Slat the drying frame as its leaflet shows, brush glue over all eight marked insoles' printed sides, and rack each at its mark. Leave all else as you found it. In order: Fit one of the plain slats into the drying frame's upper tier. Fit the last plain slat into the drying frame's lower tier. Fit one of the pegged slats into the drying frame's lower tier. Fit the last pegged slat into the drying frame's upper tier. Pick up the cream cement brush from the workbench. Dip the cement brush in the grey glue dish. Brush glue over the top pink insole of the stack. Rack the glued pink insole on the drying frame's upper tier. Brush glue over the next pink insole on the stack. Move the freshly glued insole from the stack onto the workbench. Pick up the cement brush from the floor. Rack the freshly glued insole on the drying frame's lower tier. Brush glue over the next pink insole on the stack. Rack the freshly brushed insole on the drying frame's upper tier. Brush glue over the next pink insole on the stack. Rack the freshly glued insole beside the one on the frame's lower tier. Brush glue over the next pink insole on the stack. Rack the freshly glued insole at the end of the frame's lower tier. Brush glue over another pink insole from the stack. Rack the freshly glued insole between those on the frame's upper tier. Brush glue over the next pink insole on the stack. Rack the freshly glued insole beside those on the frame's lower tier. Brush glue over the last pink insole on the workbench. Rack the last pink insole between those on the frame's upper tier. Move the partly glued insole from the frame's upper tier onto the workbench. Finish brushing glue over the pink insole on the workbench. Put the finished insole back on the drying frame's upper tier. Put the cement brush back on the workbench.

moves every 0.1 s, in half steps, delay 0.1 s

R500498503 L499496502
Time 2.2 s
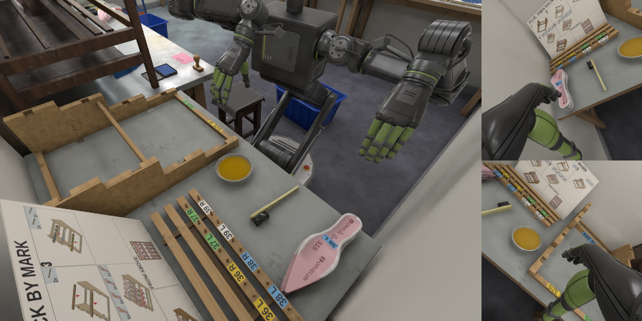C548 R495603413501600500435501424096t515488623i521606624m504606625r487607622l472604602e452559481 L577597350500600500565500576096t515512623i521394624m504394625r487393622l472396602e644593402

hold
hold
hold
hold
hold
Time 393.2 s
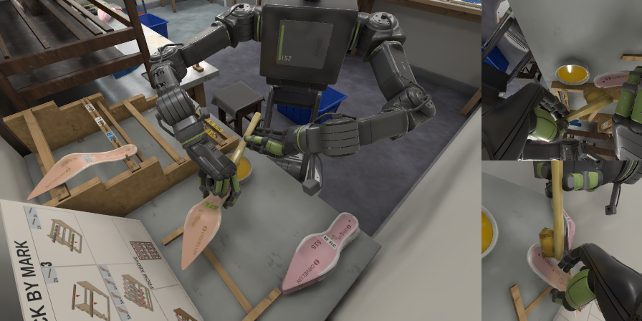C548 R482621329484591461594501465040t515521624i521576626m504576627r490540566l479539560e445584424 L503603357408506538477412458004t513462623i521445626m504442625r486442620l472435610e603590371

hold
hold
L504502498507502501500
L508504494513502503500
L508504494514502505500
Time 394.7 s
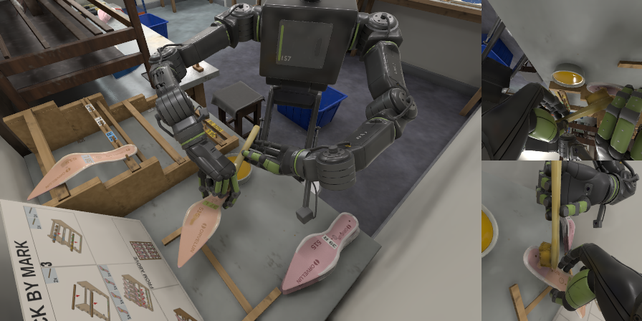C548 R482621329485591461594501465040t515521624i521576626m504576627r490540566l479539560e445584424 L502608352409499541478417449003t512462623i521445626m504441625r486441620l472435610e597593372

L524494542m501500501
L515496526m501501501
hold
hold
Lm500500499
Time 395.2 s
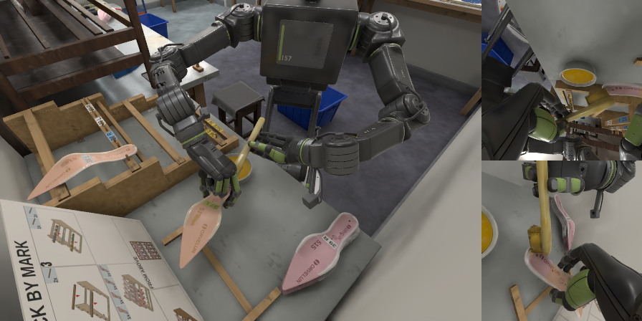C548 R482621329484591461594501465040t515521624i521576626m504576627r490540566l479539560e445584424 L505608358409499540478417449003t512462623i521445626m504442626r486441620l472435610e604596372

Lm499500498
hold
hold
hold
hold
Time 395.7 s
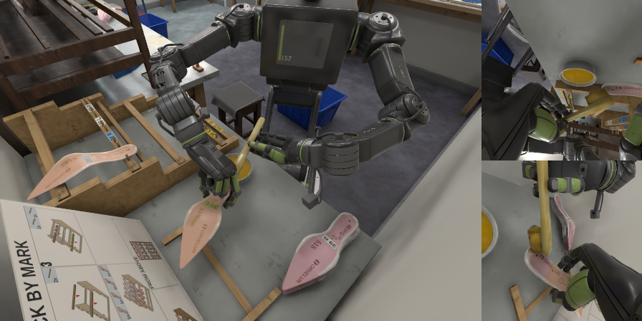C548 R482621329484591461594501465040t515521624i521576626m504576627r490540566l479539560e445584424 L505608358409499540478417449004t512462623i521445626m503441624r486441620l472435610e604596372

hold
L495500485
L485502466
L479502460
L482500466
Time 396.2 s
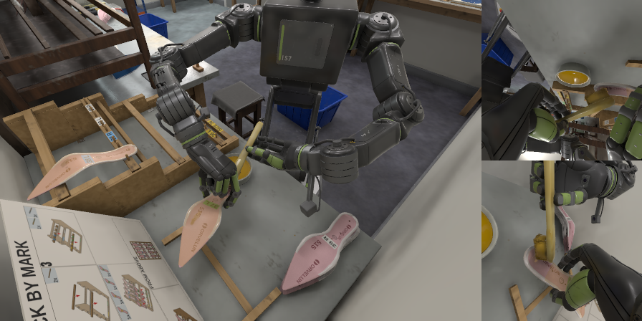C548 R482621329484591461594501465040t515521624i521576626m504576627r490540566l479539560e445584424 L502609352409499541478417449004t512462623i521445626m503441624r486441620l472435610e596592372

L500498497
L515496529
L524496542
L522494538
L506496508
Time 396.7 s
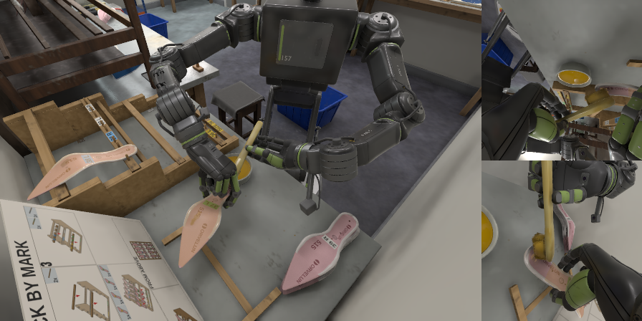C548 R483621329484591461594501465040t515521624i521576626m504576627r490540566l479539560e445584424 L504608357408499540478417449004t512462623i521445626m503441624r486441620l472435610e602595372

L488500477
L479500463
L482500466
L498498496
L515496529
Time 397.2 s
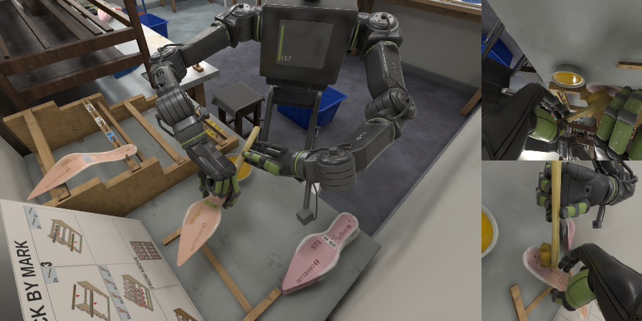C548 R482621329485591461594501465040t515521624i521576626m504577627r490540566l479539560e445584424 L501609350409499541478417449004t512462623i521445626m503441624r486441620l472435610e594592372

L524496542
L523492541
L504482522
L488476505
L486492507
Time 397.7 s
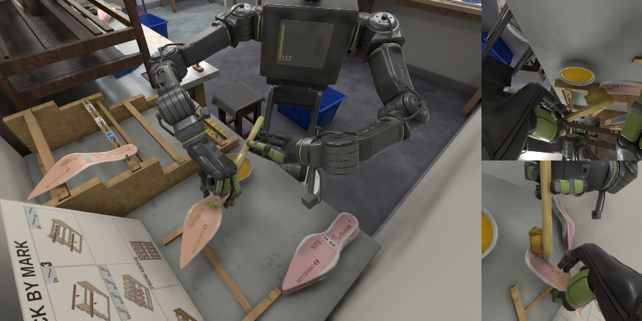C548 R483621329484591461594501465040t515521624i521576626m504577627r490540566l479539560e445584424 L503606357408499540478417449004t512462623i521445626m503441624r486441620l472435610e601594372

L494514510
L492516493
L487506470
L482500457
L480498462
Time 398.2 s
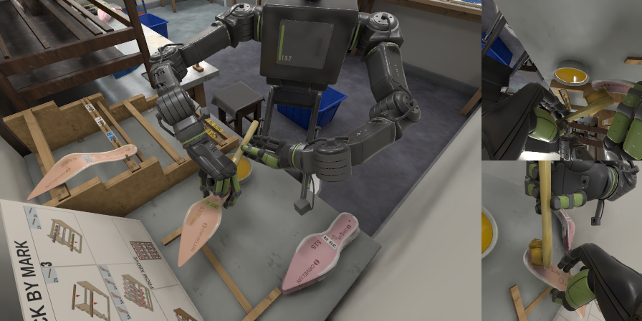C548 R483621329484591461594501465040t515521624i521576626m504577627r490540566l479539560e445584424 L499608352409499541478417449004t512462623i521445626m503441624r486441620l472435610e593592373

L495498496
L515498532
L529496546
L525492541
L510496516500500500500
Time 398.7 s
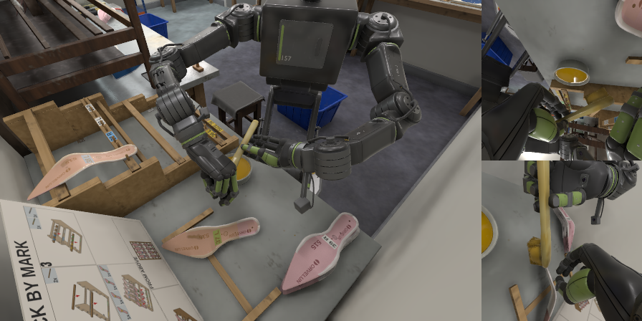C548 R483621329484591461594501465005t516544618i520562624m504566624r490540566l479539560e445584424 L502608358408499540478417449004t512462623i521445626m503441624r486441620l472435610e600595372

hold
hold
hold
hold
hold
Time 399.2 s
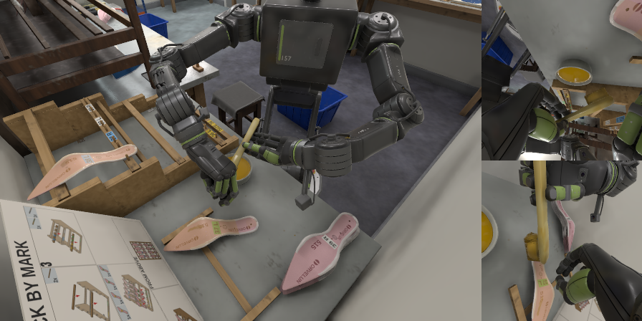C548 R482621329485591461594501465004t516545618i520562624m504566624r490540566l479539560e445584424 L501608357409499540478417449004t512462623i521445626m503441624r486441620l472435610e600595372

hold
hold
hold
hold
hold
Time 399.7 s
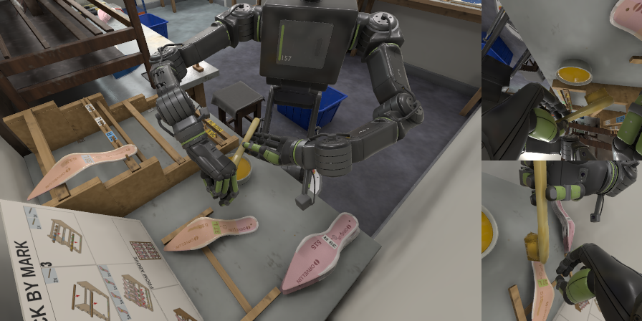C548 R482621329484591461594501465004t516545618i520562624m504566624r490540566l479539560e445584424 L502608357409499540478417449004t512462623i521445626m503441624r486441620l472435610e600595372

hold
hold
hold
hold
hold
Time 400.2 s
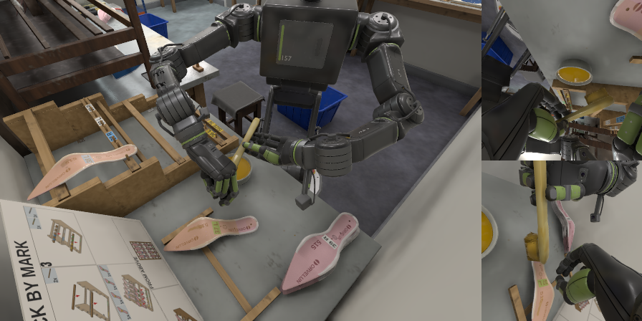C548 R482621329484591461594501465004t516545618i520562624m504566624r490540566l479539560e445584424 L501608357409499540478417449004t512462623i521445626m503441624r486441620l472435610e600595372

hold
hold
hold
hold
hold
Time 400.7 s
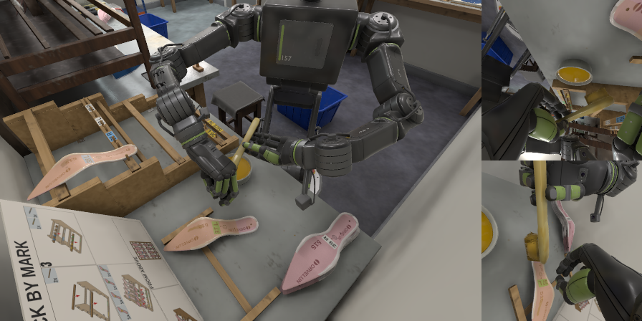C548 R482621329484591461594501465004t516545618i520562624m504566624r490540566l479539560e445584424 L502608357409499540478417449004t512462623i521445626m503441624r486441620l472435610e600595372

hold
hold
hold
hold
hold
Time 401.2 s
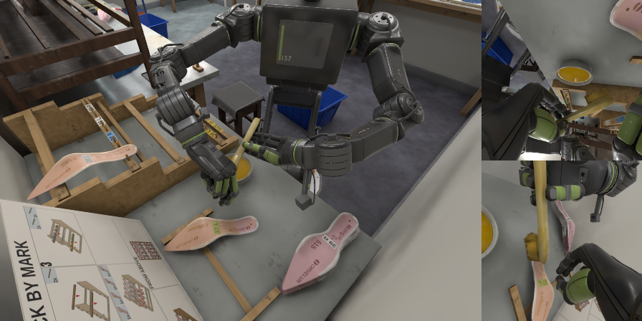C548 R482621329484591461594501465004t516545618i520562624m504566624r490540566l479539560e445584424 L502608357409499540478417449004t512462623i521445626m503441624r486441620l472435610e600595372

hold
hold
hold
hold
hold
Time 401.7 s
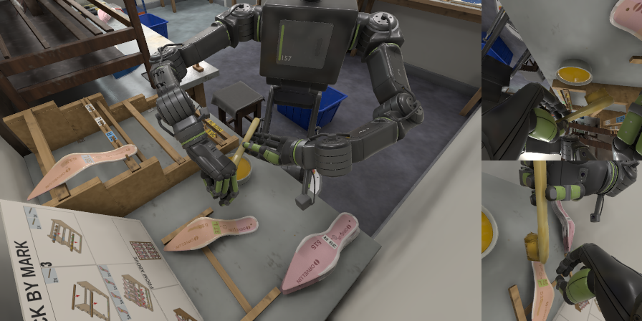C548 R482621329484591461594501465004t516545618i520562624m504566624r490540566l479539560e445584424 L502608357409499540478417449004t512462623i521445626m503441624r486441620l472435610e600595372

hold
hold
hold
hold
hold
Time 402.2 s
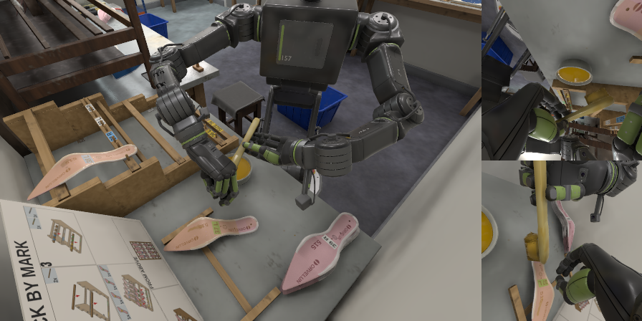C548 R482621329484591461594501465004t516545618i520562624m504566624r490540566l479539560e445584424 L502608357409499540478417449004t512462623i521445626m503441624r486441620l472435610e600595372

hold
hold
hold
hold
hold
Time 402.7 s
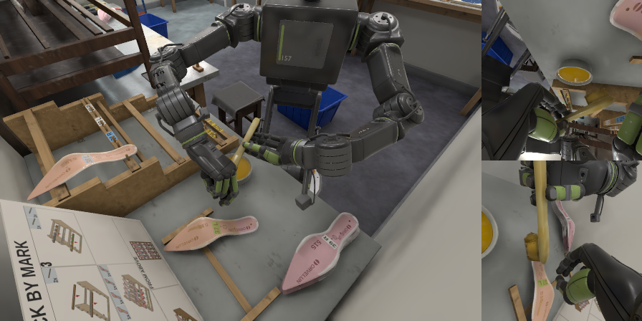C548 R482621329484591461594501465004t516545618i520562624m504566624r490540566l479539560e445584424 L502608357409499540478417449004t512462623i521445626m503441624r486441620l472435610e600595372

hold
hold
hold
hold
hold
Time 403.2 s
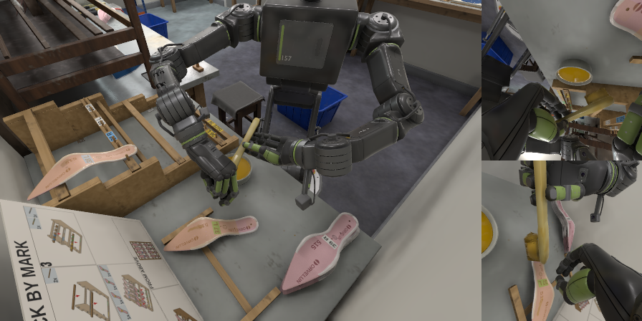C548 R482621329484591461594501465004t516545618i520562624m504566624r490540566l479539560e445584424 L502608357409499540478417449004t512462623i521445626m503441624r486441620l472435610e600595372

hold
hold
hold
hold
hold
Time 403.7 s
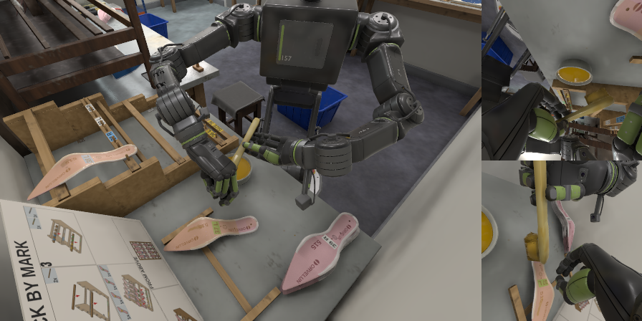C548 R482621329484591461594501465004t516545618i520562624m504566624r490540566l479539560e445584424 L502608357409499540478417449004t512462623i521445626m503441624r486441620l472435610e600595372

hold
hold
R504498501500504500500t499473507i503514502m502510501 L517492517
R506500500500510500500t499464507i503524502m502521501 L538488533
R511504496500518500500t499467505i503522501 L561498540496496499500
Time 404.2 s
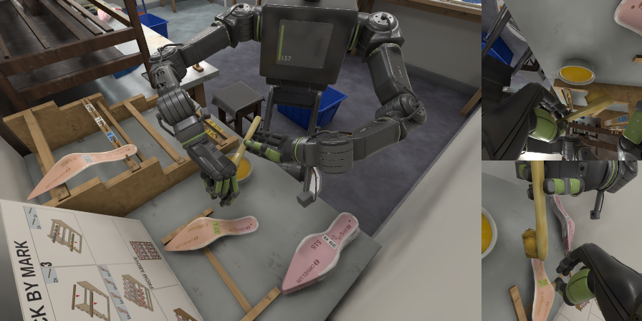C548 R483621329483591462592501462035t516525624i522574626m506575625r490540566l479539560e445584424 L505607361408499540478417449004t512462623i521445626m503441624r486441620l472435610e606597373

R518506495500526500500 L574512540493494499500
R519510493500530500500 L580524536493494499500
R518512492500534500500 L578530529493494499500
R518512492500536500500 L574534525493494499500
R518510492500534500500 L567530524493494499500
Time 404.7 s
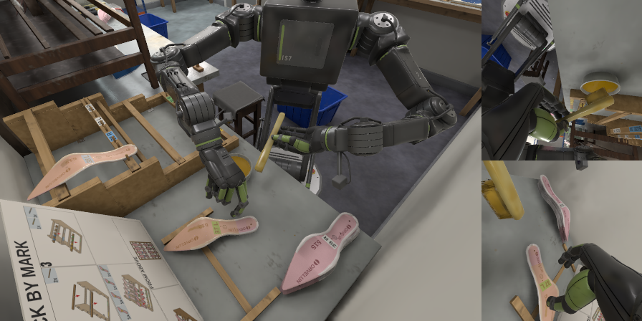C548 R486625326472591469577501436064t515507625i524586625m506587625r490540566l479539560e447584422 L525614369406503534481414453004t512462623i521445626m503441624r486441620l472435610e631602378

R519510493501534498500 L550520519494496500500
R517512493500536497500 L530512511497498500500
R518514492498536499500 L513506506498500499500
R515514492500536500500
R515510492500536500500e532496472
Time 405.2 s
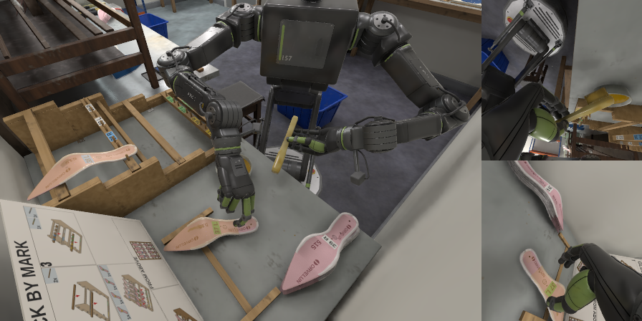C548 R491628324464591480552501414064t515507625i524586625m506587625r490540566l479539560e453585417 L533618372405504531482413455004t512462623i521445626m503441624r486441620l472435610e640603382

R515510492500534500500
R514506493500526500500
R510506498500518500500
R504504498500512500500
R502502501500508500500
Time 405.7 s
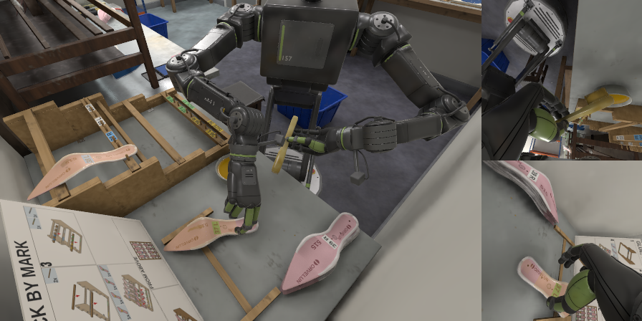C548 R494631322460591488531501405064t515507625i524586625m506587625r490540566l479539560e459585412 L533618372405504531481413455004t512462623i521445626m503441624r486441620l472435610e640603382

hold
hold
hold
hold
hold
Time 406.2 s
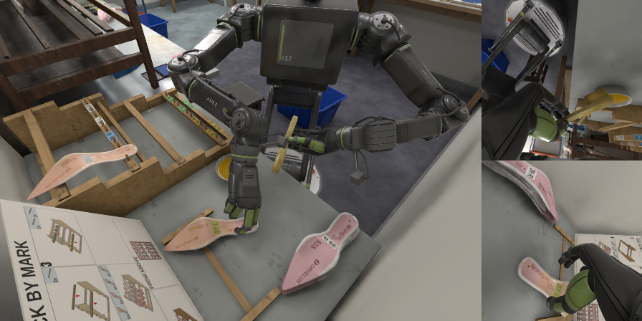C548 R494631322460591489530501404064t515507625i524586625m506587625r490540566l479539560e460585412 L533618372405504531481413455004t512462623i521445626m503441624r486441620l472435610e640603382

hold
hold
hold
hold
hold
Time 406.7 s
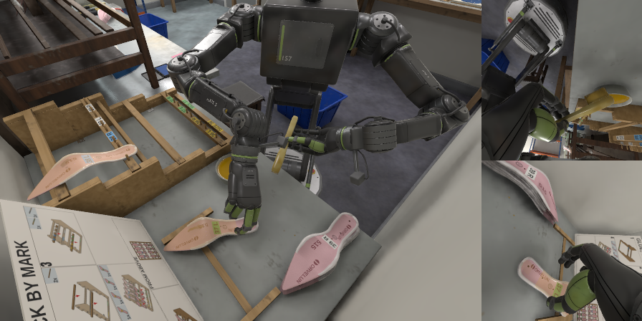C548 R494631322460591489530501405064t515507625i524586625m506587625r490540566l479539560e460585412 L533618372405504531481413455004t512462623i521445626m503441624r486441620l472435610e640603382

hold
hold
hold
hold
hold
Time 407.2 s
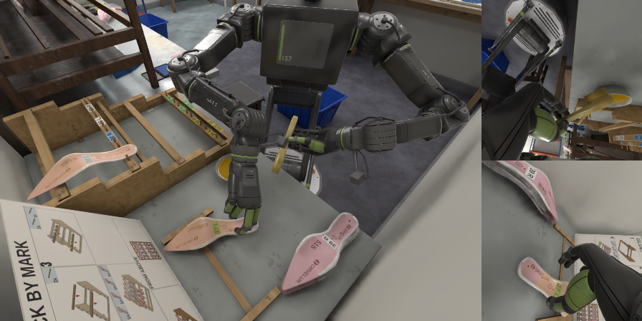C548 R494631322460591489530501405064t515507625i524586625m506587625r490540566l479539560e460585412 L533618372405504531481413455004t512462623i521445626m503441624r486441620l472435610e640603382

hold
hold
hold
hold
hold
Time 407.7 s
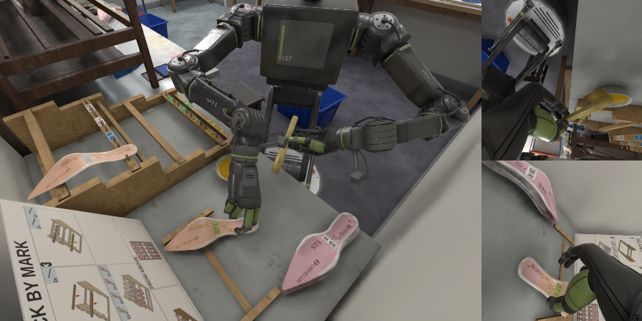C548 R494631322460591489530501405064t515507625i524586625m506587625r490540566l479539560e460585412 L533618372405504531481413455004t512462623i521445626m503441624r486441620l472435610e640603382

hold
hold
hold
hold
hold
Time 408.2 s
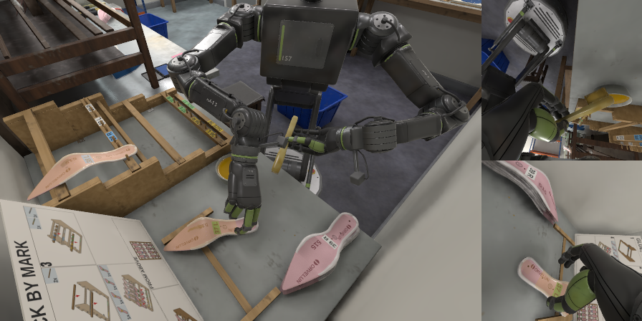C548 R494631322460591489530501405064t515507625i524586625m506587625r490540566l479539560e460585412 L533618372405504531481413455004t512462623i521445626m503441624r486441620l472435610e640603382

hold
hold
hold
hold
hold
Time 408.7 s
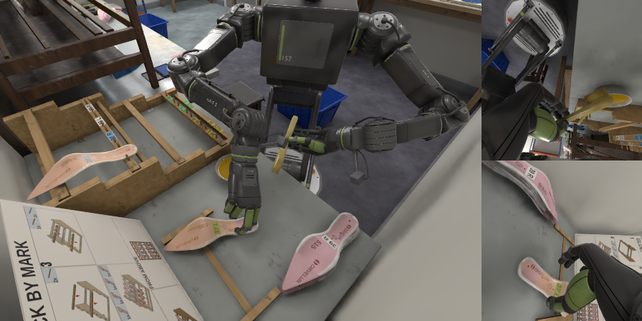C548 R494631322460591489530501405064t515507625i524586625m506587625r490540566l479539560e460585412 L533618372405504531481413455004t512462623i521445626m503441624r486441620l472435610e640603382

hold
hold
hold
R496500502
R489514501
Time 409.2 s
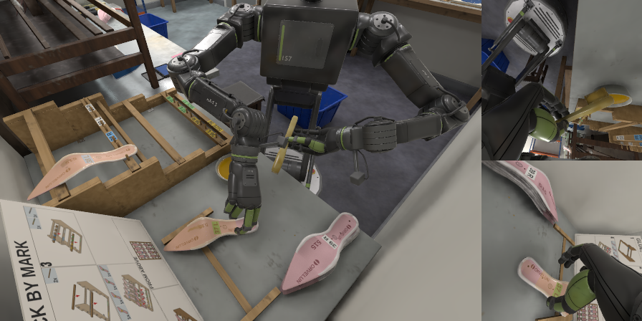C548 R494631322460591489530501405064t515507625i524586625m506587625r490540566l479539560e460585412 L533618372405504531481413455004t512462623i521445626m503441624r486441620l472435610e640603382

R481530497501500498500
R477540496
R476540497503502500500
R482532500
R489520498
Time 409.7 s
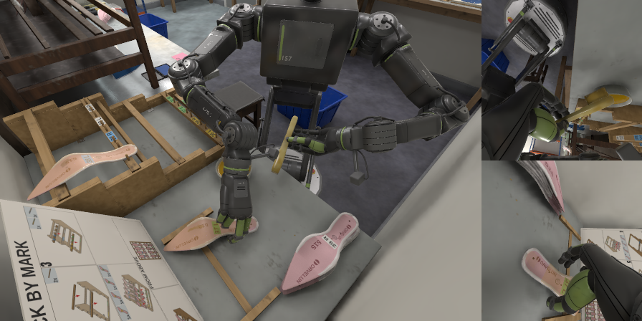C548 R488641321461591491529503404064t515507625i524586625m506587625r490540566l479539560e459590413 L533618371405504531481413455004t512462623i521445626m503441624r486441620l472435610e640603382

R494510500
hold
R500498503
hold
hold
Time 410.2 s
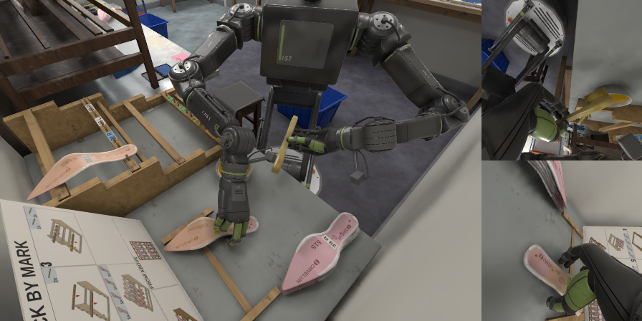C548 R488643321460591491529503404064t515507625i524586625m506587625r490540566l479539560e459591413 L533618372405504531481413455004t512462623i521445626m503441624r486441620l472435610e640603382

Rt502513500i498490500m498490500
Rt502515500
Ri498490500m498490500
Ri499492500m499492500
Rt500505499i499492500m500490499
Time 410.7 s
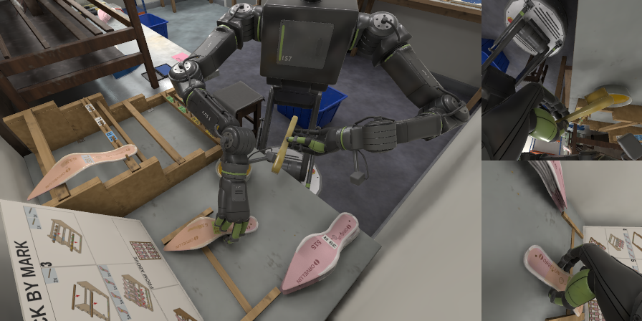C548 R488643321460591491529503404043t517519625i521576625m504577626r490540566l479539560e459591413 L533618372405504531481413455004t512462623i521445626m503441624r486441620l472435610e640603382

Rt501507499i499492500m500490499
Rt501512498i499491500m500489498
Rt501516498i499490499m500488497
Rt501519497i500489498m501488496
Rt500522497i500491498
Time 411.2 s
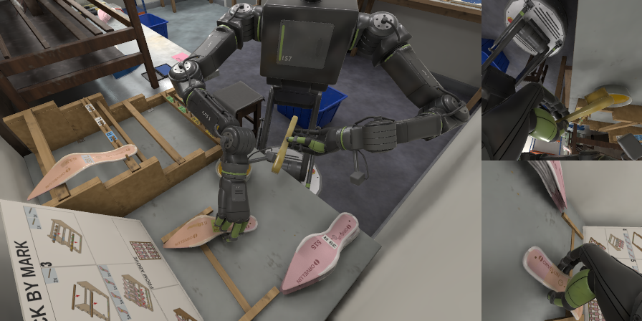C548 R488642321460591491529503404040t517516625i520571626m503572626r490540566l479539560e459591413 L533618372405504531481413455004t512462623i521445626m503441624r486441620l472435610e640603382

hold
hold
hold
hold
hold
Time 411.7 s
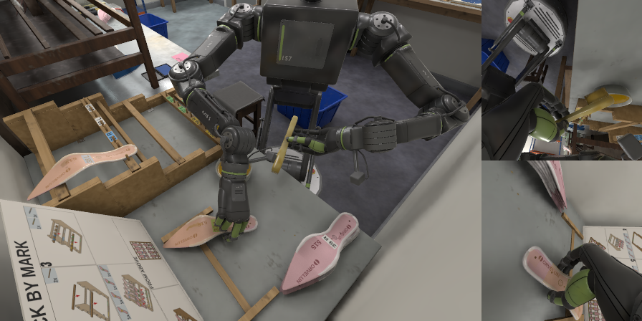C548 R488642321460591491529503404040t517517626i521572626m504572626r490540566l479539560e460591413 L533618372405504531481413455004t512462623i521445626m503441624r486441620l472435610e640603382

hold
R499484502
R500470503498498499500
R509458508497490500500
R519456514499480502500
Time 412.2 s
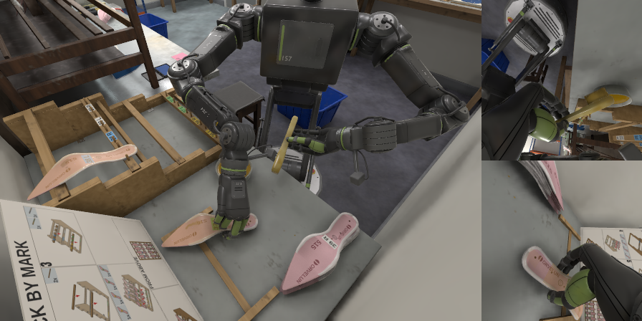C548 R488637322461591489532502405040t517517626i521572626m504572626r490540566l479539560e458589414 L533618371405504532481413455004t512462623i521445626m503441624r486441620l472435610e640603382

R527464518499470502500
R528478519500464500500e482488511
R531488522500464500500e485490508
R533490520499464502500
R533494520499462502500
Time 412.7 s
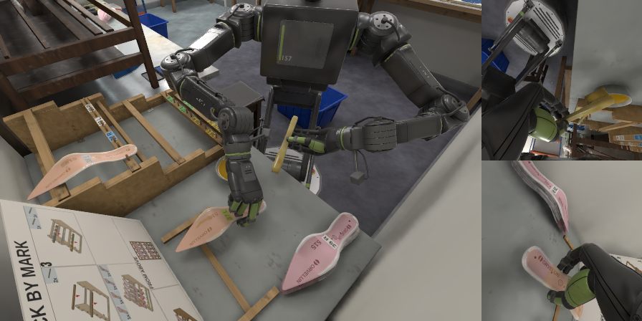C548 R497632326466591477560502420040t517517626i521572626m504572626r490540566l479539560e453586417 L533618372405504531481413455004t512462623i521445626m503441624r486441620l472435610e640604382

R531494519498462499500
R530500521498464499500
R530502521499464502500
R530504521499464502500
R531508519500464500500
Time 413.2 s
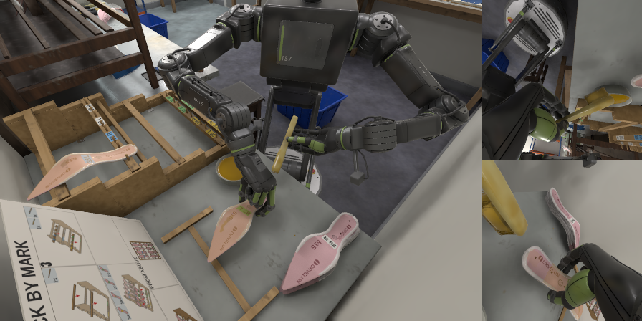C548 R506632331476590465584502446040t517517626i521572626m504572626r490540566l479539560e451587419 L533618372405504531481413455004t512462623i521445626m503441624r486441620l472435610e640604382

R531510519500464500500
R530510518497464500500
R522520514497470500500 L498510499
R516532512500478500500 L493522496
R509532508e507512498 L491526495
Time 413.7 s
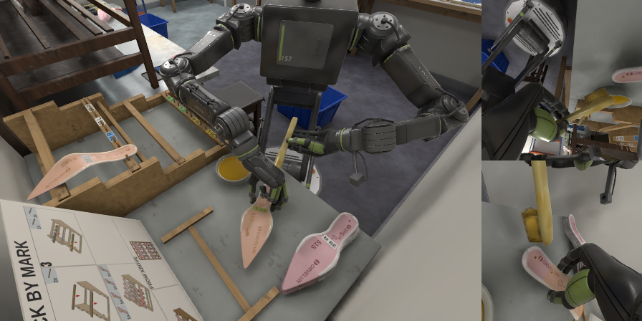C548 R513638334487590459596501473040t517517626i521572626m504572626r490540566l479539560e452592419 L532620371405504532481413455004t512462623i521445626m503441624r486441620l472435610e639605382

R503526503500498500500 L493522496
R500512503 L496512499
hold
R500496503 L500498503
hold
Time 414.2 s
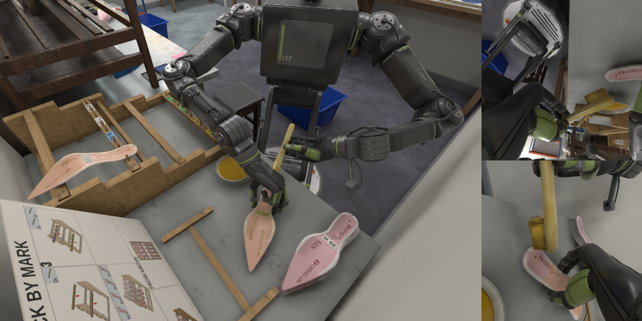C548 R514642335488590459597501474040t517517626i521572626m504572626r490540566l479539560e453593419 L531624370405504532481413455004t512462623i521445626m503441624r486441620l472435610e638606382

hold
hold
hold
hold
hold
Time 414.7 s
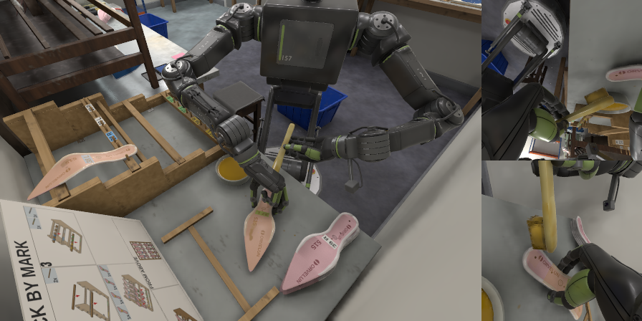C548 R514642335488590459597501474040t517517626i521572626m504572626r490540566l479539560e453593419 L531624370405504532481413455004t512462623i521445626m503441624r486441620l472435610e638606383

hold
hold
hold
hold
hold
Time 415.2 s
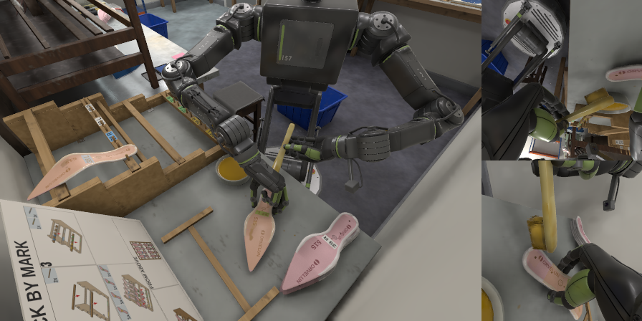C548 R514642335488590459597501474040t517517626i521572626m504572626r490540566l479539560e453593419 L531624370405504532481413455004t512462623i521445626m503441624r486441620l472435610e638606382

hold
hold
hold
hold
hold
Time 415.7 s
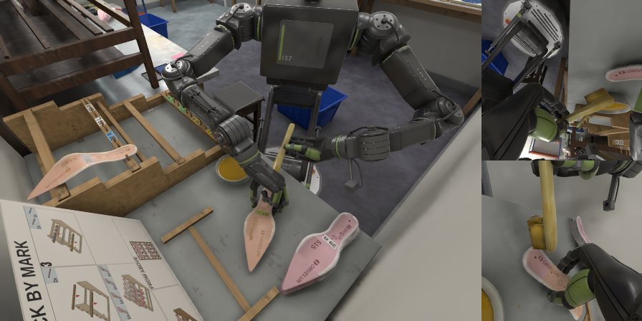C548 R514642335488590459597501474040t517517626i521572626m504572626r490540566l479539560e453593419 L531624370405504532481413455004t512462623i521445626m503441624r486441620l472435610e638606382

hold
hold
hold
hold
hold
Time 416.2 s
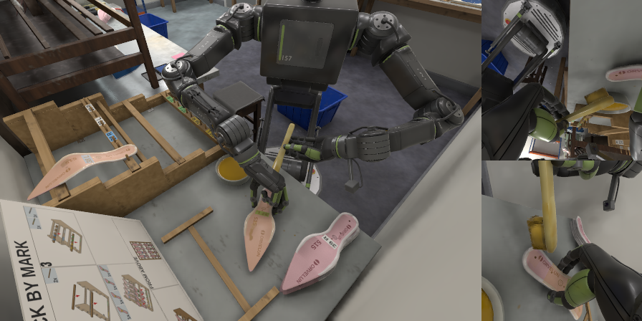C548 R514642335488590459597501474040t517517626i521572626m504572626r490540566l479539560e453593419 L531624370405504532481413455004t512462623i521445626m503441624r486441620l472435610e638606382

hold
hold
hold
hold
hold
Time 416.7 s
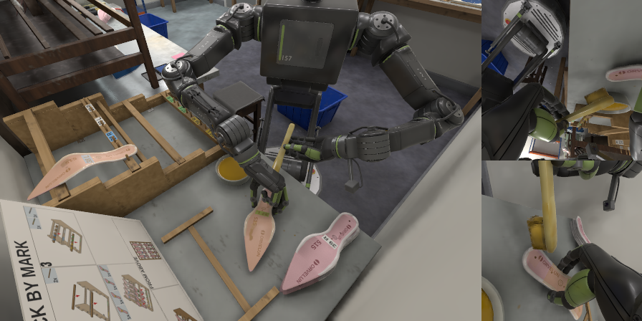C548 R514642335488590459597501474040t517517626i521572626m504572626r490540566l479539560e453593419 L531624370405504532481413455004t512462623i521445626m503441624r486441620l472435610e638606382

hold
hold
hold
hold
hold
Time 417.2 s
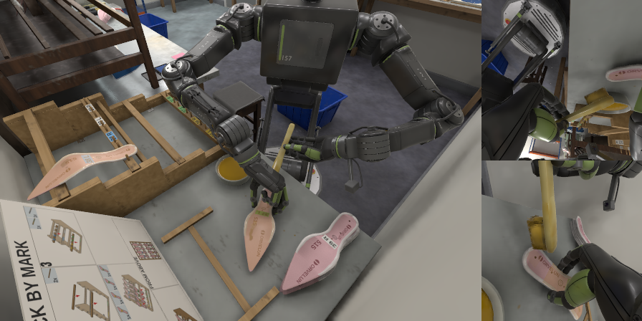C548 R514642335488590459597501474040t517517626i521572626m504572626r490540566l479539560e453593419 L531624370405504532481413455004t512462623i521445626m503441624r486441620l472435610e638606382

hold
hold
hold
hold
hold
